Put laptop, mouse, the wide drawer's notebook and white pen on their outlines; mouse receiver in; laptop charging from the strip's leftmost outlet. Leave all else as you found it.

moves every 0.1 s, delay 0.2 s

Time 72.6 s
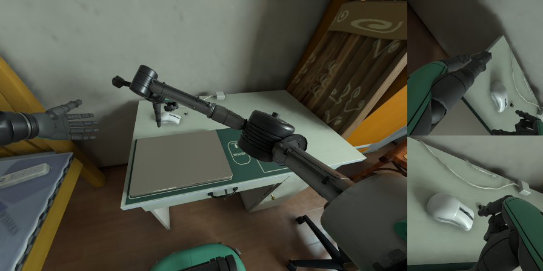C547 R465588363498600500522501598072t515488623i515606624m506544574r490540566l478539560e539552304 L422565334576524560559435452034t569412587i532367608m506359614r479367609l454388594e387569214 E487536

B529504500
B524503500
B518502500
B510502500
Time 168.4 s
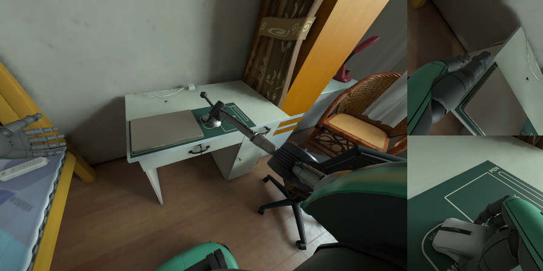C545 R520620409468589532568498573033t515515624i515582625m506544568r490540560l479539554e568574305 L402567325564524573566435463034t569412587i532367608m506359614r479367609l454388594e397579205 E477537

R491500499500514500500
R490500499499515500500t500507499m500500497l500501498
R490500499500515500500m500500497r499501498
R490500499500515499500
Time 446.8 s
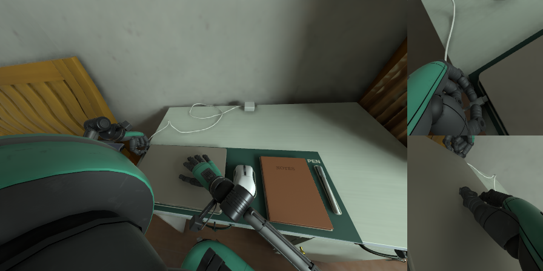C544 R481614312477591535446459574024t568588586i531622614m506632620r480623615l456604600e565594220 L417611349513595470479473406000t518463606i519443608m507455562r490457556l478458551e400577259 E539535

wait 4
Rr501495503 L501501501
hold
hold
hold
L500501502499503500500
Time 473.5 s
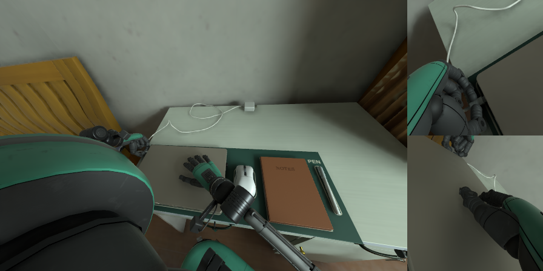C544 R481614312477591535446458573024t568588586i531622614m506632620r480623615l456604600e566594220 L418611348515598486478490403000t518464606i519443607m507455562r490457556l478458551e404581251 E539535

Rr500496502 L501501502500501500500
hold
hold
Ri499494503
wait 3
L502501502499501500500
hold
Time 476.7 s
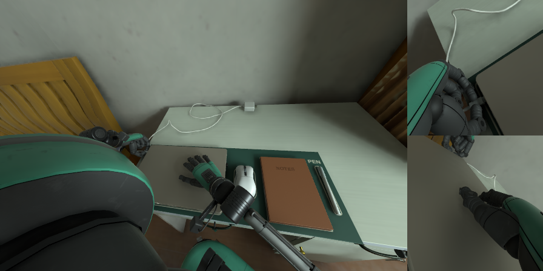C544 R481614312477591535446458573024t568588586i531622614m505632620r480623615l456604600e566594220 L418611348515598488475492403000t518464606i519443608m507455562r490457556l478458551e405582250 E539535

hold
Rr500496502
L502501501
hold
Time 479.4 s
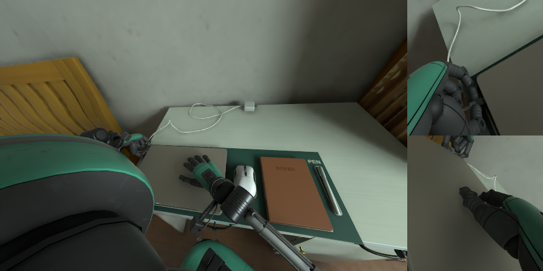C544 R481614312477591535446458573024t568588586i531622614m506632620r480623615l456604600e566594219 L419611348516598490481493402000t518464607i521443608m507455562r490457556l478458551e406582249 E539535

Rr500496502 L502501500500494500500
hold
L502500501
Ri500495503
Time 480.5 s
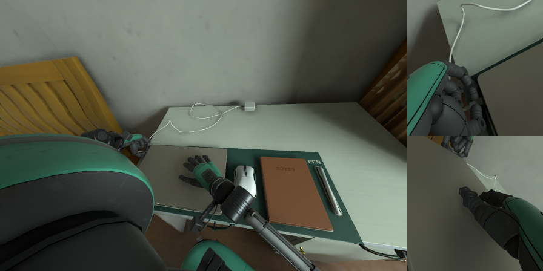C544 R481614312477591535446458573024t568588586i531622614m506632620r480623615l456604600e566594219 L419611348516598490486493401000t518464607i521443608m507455562r490457556l478458551e406583248 E539535

Ri499495503m501467512
hold
Rr501497502
hold
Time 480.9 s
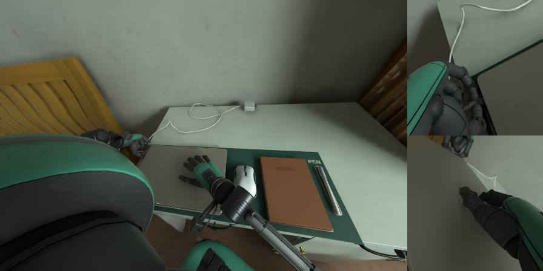C544 R481614312477591535446458573024t568588586i531623614m505632620r480623615l456604600e566594219 L419611348516598490486493401000t518464607i521443608m507455562r490457556l478458551e406583248 E539535

hold
hold
L501499501
hold
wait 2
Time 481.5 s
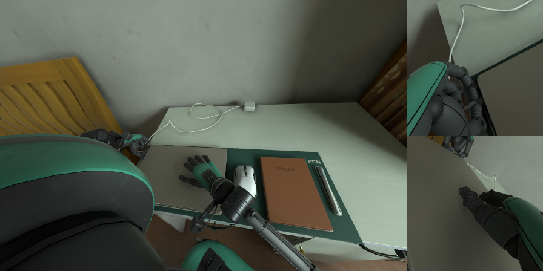C544 R481614312477591535446458573024t568588586i531623614m505632620r480623615l456604600e566594219 L419611348516598490486493401000t519464607i521443608m507455562r490457556l478458551e406583248 E539535

Ri500495503
hold
L501500502500500503500
Ri500494503r500496502 L502500502501500508500
L502500502501500508500
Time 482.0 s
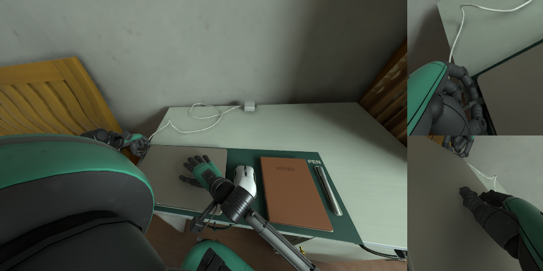C544 R481614312477591535446458573024t568588586i531623614m505632620r480623615l456604600e566594219 L419611348515598491486493401000t519464607i521443608m507455562r490457556l478458551e406583248 E539535

hold
hold
hold
L502501501
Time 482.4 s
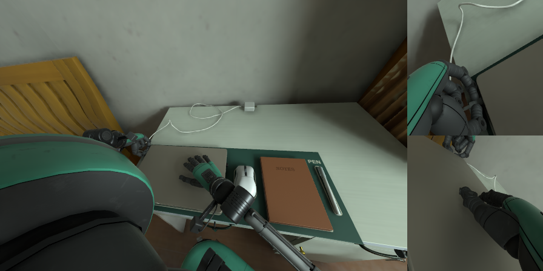C544 R481614312477591535446458573024t568588586i531622614m505632620r480623615l456604600e566594220 L419611348508599492487493401000t519464607i521443608m507455562r490457556l478458551e406582248 E539535

hold
Ri500495502m502467512
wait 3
Ri500495503
Rr501497502
hold
hold
L503501501
hold
hold
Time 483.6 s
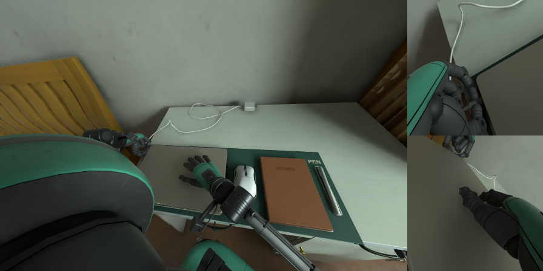C544 R481614312477591535446458573024t568588586i531622614m506632620r480623615l456604600e566594219 L419611348508599492487493401000t518464607i521443608m507455562r490457556l478458551e406582248 E539535

hold
hold
Rr500496502 L503500501
hold
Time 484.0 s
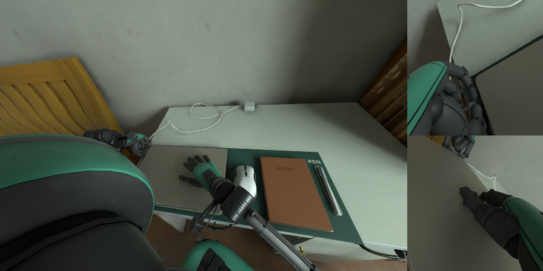C544 R481614312477591535446458573024t568588586i531622614m506632620r480623615l456604600e566594219 L419611348508599492487493401000t518463607i521443608m507455562r490457556l478458551e406582248 E539535

hold
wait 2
L503501501
L504501501
hold
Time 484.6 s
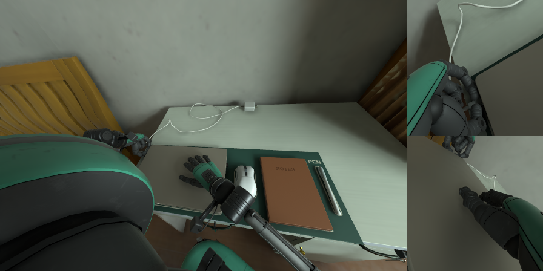C544 R481614312477591535447458573024t568588586i531622614m506632620r480623615l456604600e566594219 L419611348508599492487493401000t518463607i521443608m507455562r490457556l478458551e406582247 E539535

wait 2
Rr501497501
hold
Ri499496503
Rr500497502 L503500501
hold
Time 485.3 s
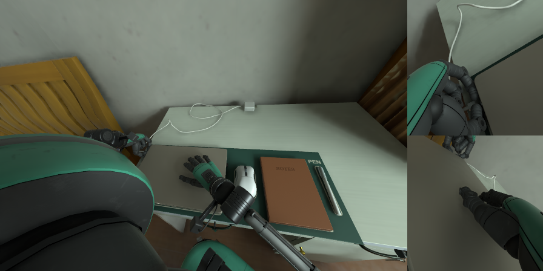C544 R481614312477591535447458574024t568588586i531622614m506632620r480623615l456604600e566594219 L420611348508599492487493401000t518463606i521443608m507455562r490457556l478458551e406582247 E539535

Ri500495503
hold
hold
L501501502
L500501502
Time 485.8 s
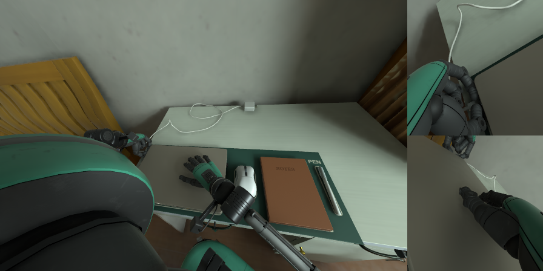C544 R481614312477591535447458573024t568588586i531623614m506632620r480623615l456604600e566594219 L420611348508599492487493401000t518463606i521443608m507455562r490457556l478458551e406582247 E539535

Ri500495502
L500501502
hold
Rm501466512
Ri500495503
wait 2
Ri500494503 L499501502
hold
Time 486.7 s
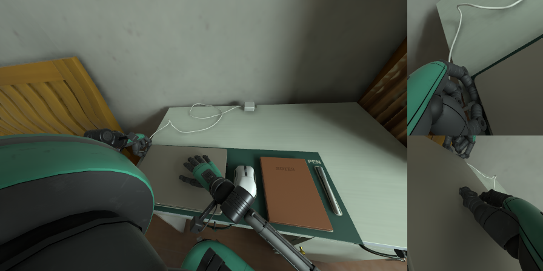C544 R481614312477591535446458573024t568588586i531622614m506632620r480623615l456604600e565594219 L419611348508599492487493401000t519464607i521443608m507455562r490457556l478458551e406582248 E539535

hold
Rm502466512
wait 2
Lt502494497i499506496
Lt499500500i500501500
Lt500501500i500499500
Lt500502500i501498500
Lt500503500i500497500
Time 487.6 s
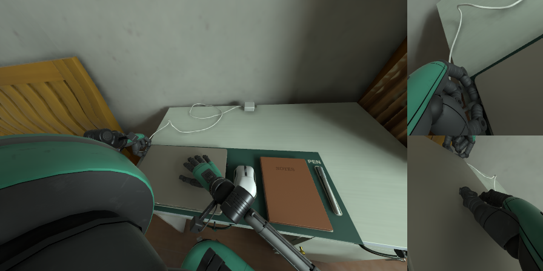C544 R481614312477591535446458573024t568588586i531622614m506632620r480623615l456604600e565594220 L419611348508599492487493401001t518465607i521443608m507455562r490457556l478458551e406582248 E539535

Lt500503500i500497500
Li499496500m500501503r500501502l500501502
Li498497500m500501506r500501504
Lt499501500l501502505
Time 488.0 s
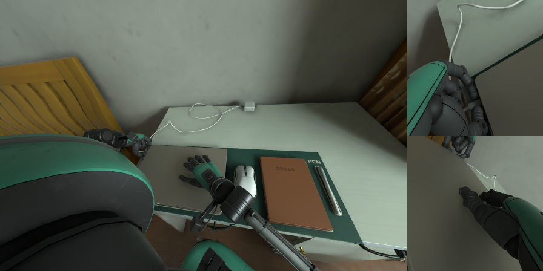C544 R481614312477591535446458573024t568588586i531622614m506632620r480623615l456604600e565594219 L419611348508599492487493401005t519467607i521439608m507455563r490457556l478458551e406582248 E539535

Li498500500m500500506r500501506l501501503
Lm500500506
Lr500501505l501501503
Lm500501503
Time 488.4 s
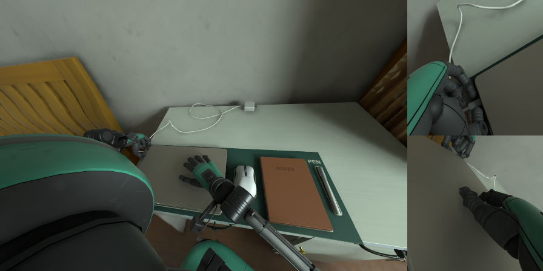C544 R481614312477591535446458573024t568588586i531622614m506632620r480623615l456604600e565594219 L419611348508599492487493401006t518468607i519438608m507456571r490459563l478460556e406582248 E539535

hold
Ll500500502
Ri499495503 L497501502502501500500i499500500
L494501502506503499500
Rm501466512 L491502503507503499500
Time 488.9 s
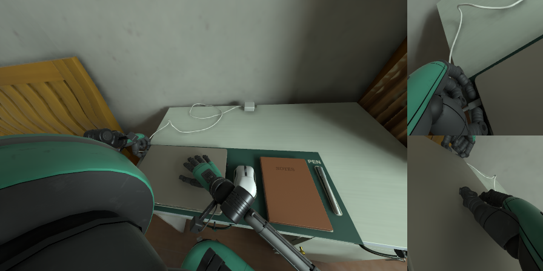C544 R481614312477591535446458573024t568588586i531622614m506632620r480623615l456604600e565594219 L419611348508599492487493401006t518468607i518438608m507457574r490460566l479461559e406582247 E539535

L490503503504502499500
L490503503
Ri500494503 L492503503
L495503503
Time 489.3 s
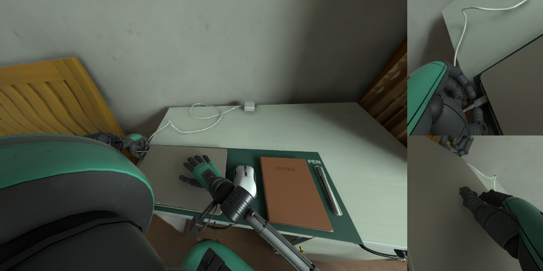C544 R481614312477591535446458573024t568588586i531623614m505632620r480623615l456604600e565594219 L416611349509600499483500401006t518468607i518438608m507457574r490460566l479461560e407583245 E539535

Rr501497502
hold
hold
Lt500495500i501505500
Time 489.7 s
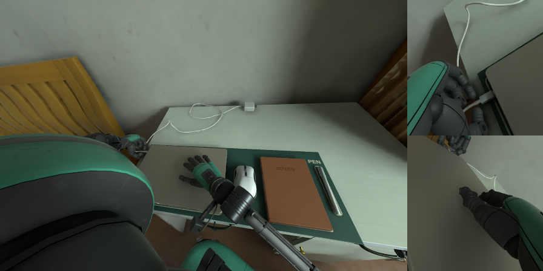C544 R481614312477591535446458573024t568588586i531622614m505632620r480623615l456604600e565594219 L414612349509600499483500401006t518468607i518438608m507457574r490460566l479461560e407582245 E539535

L499501501
Li501506500
Li501506500
L500502501t500499500i500505500
Rr500496502 Lt500499500i501505499
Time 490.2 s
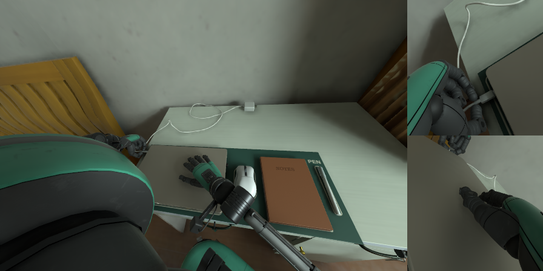C544 R481614312477591535446458573024t568588586i531622614m505632620r480623615l456604600e565594219 L414612349509600499483500401000t518464607i519444608m507457574r490460566l479461560e407582245 E539535

Lt500497499i500500499
Lt500500499i500502499
Lt500498498i500505498r500500499l500500499
Lt501498498i501506497m500500497r500500497l500500497
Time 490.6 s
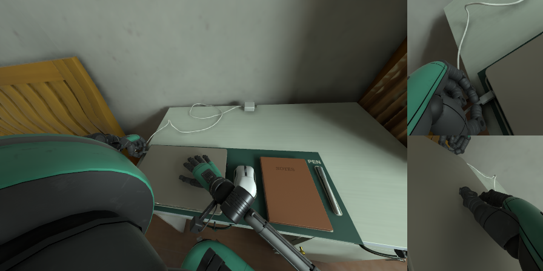C544 R481614312477591535446458573024t568588586i531622614m505632620r480623615l456604600e565594219 L414612349509600499483500401000t518463607i519446608m507457574r490460566l479461560e407582245 E539535

Li501504498
Lt500497499i501504498m500500497r500500497l501500497
Rr500497502 Lm500500497r500500497l501499498
Lm500500497l500499498
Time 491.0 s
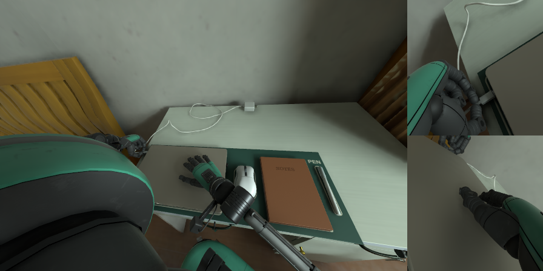C544 R481614312477591535446458573024t568588586i531622614m505632620r480623615l456604600e565594219 L414612349509600499483500401000t518464606i519448608m507457571r490460563l479461557e407582245 E539535

Lm500500497r500499498
Lt500496498m500499498l500499498
Lm500499498r499499498
hold
Li500505497m500500498
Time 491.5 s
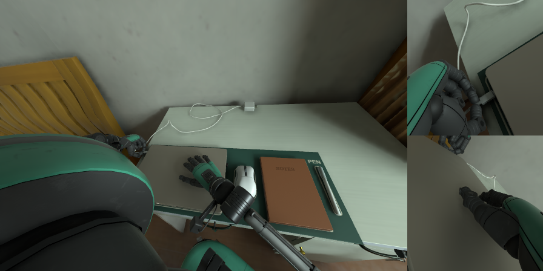C544 R481614312477591535446458573024t568588586i531622614m505632620r480623616l456604600e565594219 L414612349509600499483500401000t518464606i519448608m507456566r490459559l479459553e407582245 E539535

Lr500499499l500500499
Li501505497
Lt500495498r500499498
Rr501496501 Lm500499499
Rm502466512 Ll500499499
Lm500499499
Rr500497502 L501501502i501506497m500500499
L502501503r500499499
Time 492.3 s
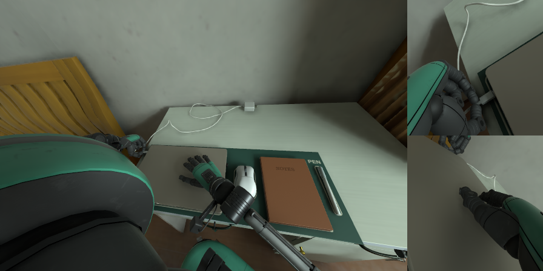C544 R481614312477591535446458573024t568588586i531622614m506632620r480623615l456604600e565594219 L414612349509600499483500401000t518463606i519448608m507455564r490457557l478458552e407582245 E539535

hold
Lt501494497i501506496
Lt501493496i501507495
hold
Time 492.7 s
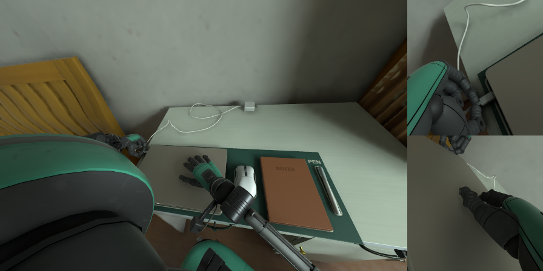C544 R481614312477591535446458573024t568588586i531622614m506632620r480623615l456604600e565594219 L414612350509600499483500401000t517463606i519449608m507455563r490457556l478458551e407582245 E539535

hold
L501501501
L502501501
hold
hold
Rr500498502
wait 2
L503501501
hold
Rr500497501
Lt502496498i501504498m500500501r500501501
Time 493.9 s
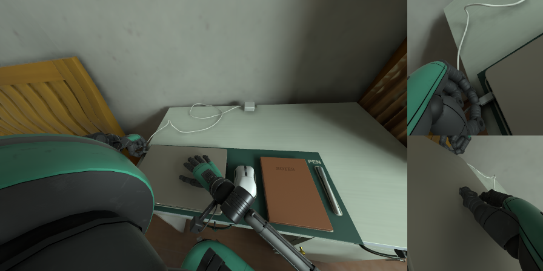C544 R481614312477591535447458574024t568588586i531622614m506632620r480624616l456604600e566594219 L415612350509600499483500401000t516463606i519449608m507455563r490457556l478458551e407583245 E539535

Lm500500502r500501502l501501501
hold
Lt502495498m500501502r500501502l501501502
hold
L502502501
Rr500497502 L502502501
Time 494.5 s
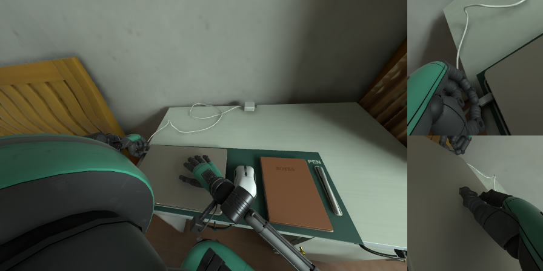C544 R481614312477591535447458574024t568588586i531622614m506632620r480623615l456604600e565594219 L415612350509600499483500401000t516463606i520449608m507456566r490458559l479459553e407583245 E539535

L503502501t502495497i501506496r500499499
Lt502494497m500499499l500499499
hold
Rm501466511 Li501507496m500499498r500499498l500499498
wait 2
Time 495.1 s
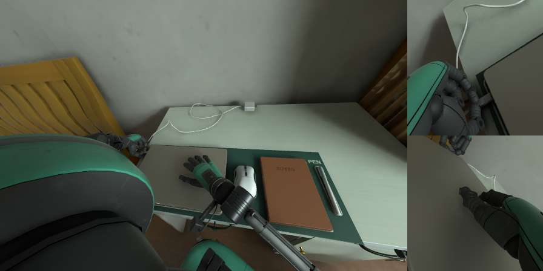C544 R481614312477591535447458574024t568588586i531622614m506632620r480623615l456604600e566594219 L415612350509600499483500401000t516463606i520448608m507455565r490458558l478459553e407583245 E539535

Rr500497501 L503501501
L504501500
Ri500495502
Rm502467512
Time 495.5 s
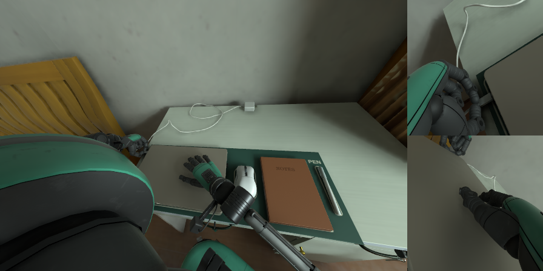C544 R481614312477591535447458573023t568588586i531622614m505631620r480623615l456604600e566594219 L415612350509600499484500401000t517463606i521449608m507455564r490457557l478458551e407583245 E539535

Ri500496502m502468511
Rr501498501
hold
Rm502468512
hold
Ri500496503m502469512 L505501500
L506501500
hold
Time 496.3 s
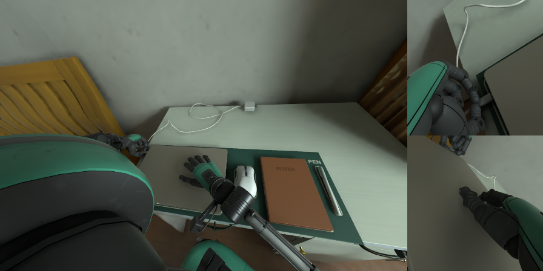C544 R481614312477591535447458573024t568588586i531623614m505632620r480623615l456604600e566594219 L415612350509600499484500401000t517463606i521449608m507455564r490457557l478458551e407583245 E539535

hold
Rr500498502
hold
Rm502468512
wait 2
Ri500495502r501497502 L506502501
L507502501
Rm502467512
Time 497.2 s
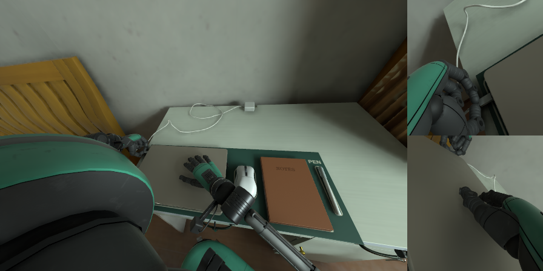C544 R482614312477591535447458574024t568588586i531623614m505632620r480624615l456604600e566594219 L416612350509600499484500401000t517463606i521449608m507455564r490457557l478458551e407583245 E539535

R502522499
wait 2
Rr500497501 L507501500
Ri500495503 L508501500
hold
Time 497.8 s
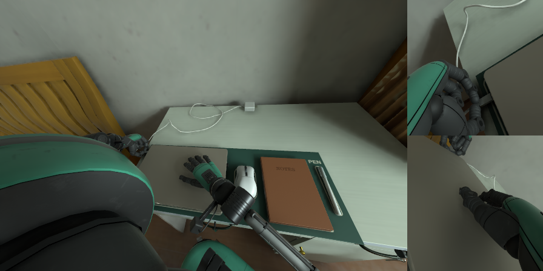C544 R482614312477591535447458574024t568588586i531622614m505632620r480624616l456604600e566594219 L416612350509600499484500401000t516463606i521449608m507455564r490457557l478458551e407583245 E539535

Rr501497501
hold
Rm502466512
hold
hold
Rr500497502 L509501500
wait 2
L509502500
hold
Rm503466511
Ri501495503
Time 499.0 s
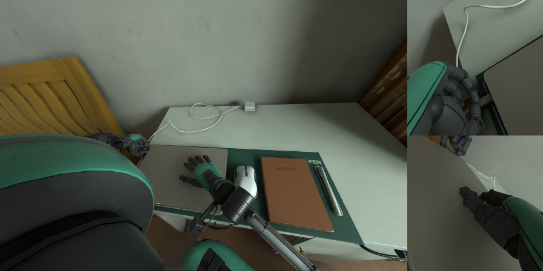C544 R482614312477591535447458574023t568588586i531622614m505631620r480623615l456604600e566594219 L416612350509600499484500401000t516463606i521449608m507455564r490457557l478458551e408583245 E539535

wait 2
L510501499
Rr501498502 L511501499
Rm503467511
Rm503468511
Ri500496502
hold
Rm503469512
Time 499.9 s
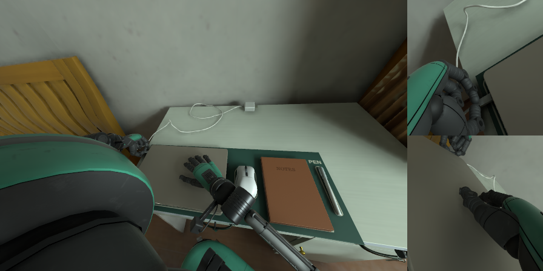C544 R482614312477591535447458574024t568588586i531622614m506632620r480624616l456604600e566594219 L416612350509600499484500401000t516463606i521449608m507455564r490457557l478458551e408583245 E539535

Rr500498501
hold
R503523499
R503524499r500497501
R503525499
R503526499m503468512
Rm503467512
R503526498
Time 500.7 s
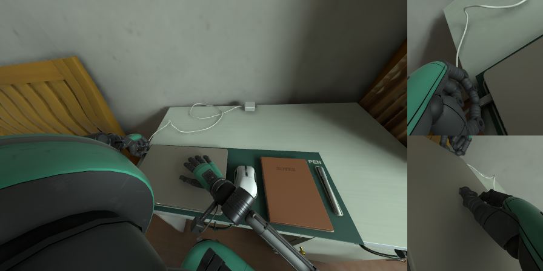C544 R482614312477590536447457573025t568588586i531623614m506632620r480624615l456604600e566594218 L416612350509600499484500401000t516463606i521449608m507455564r490457557l478458551e408583245 E539535

Rr500496502
Ri500494503
Rm503466512
Rr500495503
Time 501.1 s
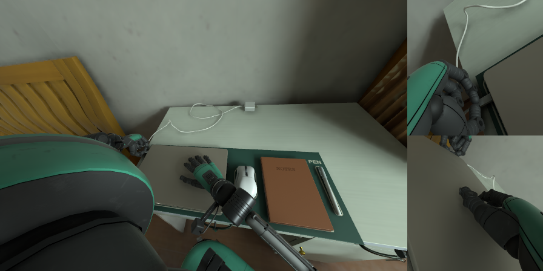C544 R482614312476590537447457573025t568588586i531624613m506633619r480624615l456604600e566594218 L416612350508600499484500401000t516463606i521449608m507455564r490457557l478458551e408583245 E539535

Ri500493504m503465512
R503526499 L511502500
L512502500
Ri500492504r500494503
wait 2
R503527498r500494503 L513501500
Ri500492504
Ri500492505
Rr500494504
Ri500491505
hold
Rr500493504
Ri500490505
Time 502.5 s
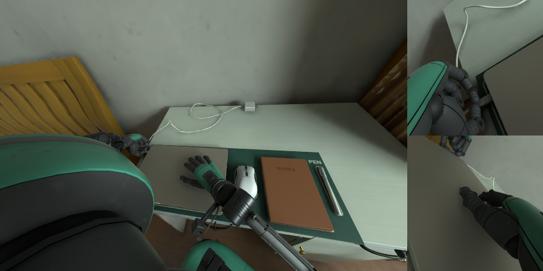C544 R482614312476590537447456573025t568588586i531623614m506632620r480624615l456604600e567594218 L417612350508600499484500401000t516463606i521449608m507455564r490457557l478458551e408583245 E539535

L514502500
hold
Rr500493503 L515501499
Rr500492503
Ri500490505m503466512
R503527498
hold
Rr501493504
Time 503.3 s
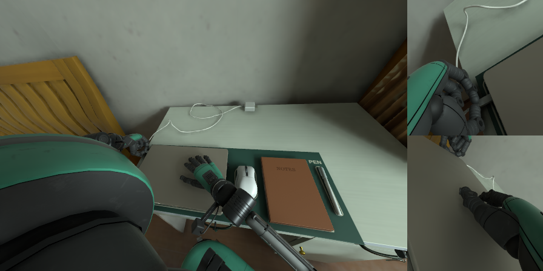C544 R482614312476590537447456573024t568588586i531623614m505632620r480623615l456604600e567594218 L417612350508600499484500401000t516463606i521449608m507455564r490457557l478458551e408583245 E539535

Ri500490505m503467512
hold
Ri500489505
L515501499
hold
hold
L515501499
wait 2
Rr501493504 L511501500
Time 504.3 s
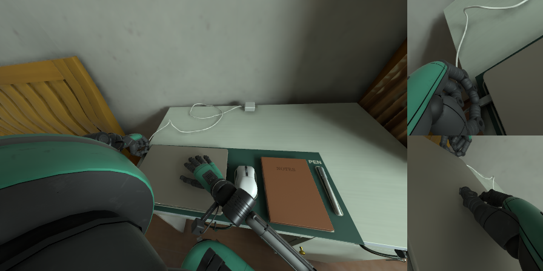C544 R482614312476590537447456573024t568588586i531623614m505632620r480623615l456604600e567594218 L417611350508600499484500401000t516463606i521449608m507455564r490457557l478458551e408583245 E539535

Rm503468512 L507502501
L503502501
L500502501
L498502502
Ri499488506 L497502502
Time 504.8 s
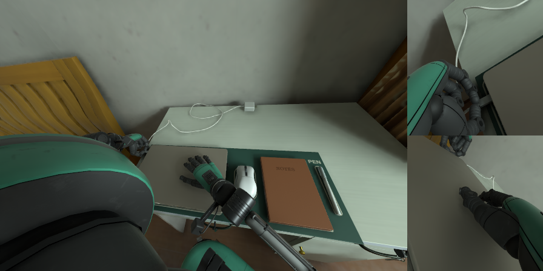C544 R481614312476590537447456573025t568588586i532623613m506633619r481624615l456604600e566594218 L416611350509600499484500401000t517463606i521449608m507455564r490457557l478458551e407583246 E539535

Rr500492505 L496502502
L496502502
Rr500491505 L496502503
Ri498487506m502466513
